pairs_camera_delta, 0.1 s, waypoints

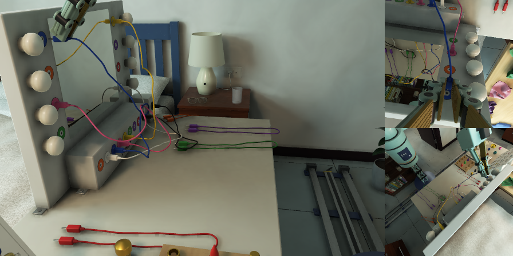R -268 -212 671, -62 66 43, -18 41 -89, 12. Camera 479, -2 -91 -41

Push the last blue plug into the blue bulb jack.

position x=-2 y=+1 z=+0 grip=-12
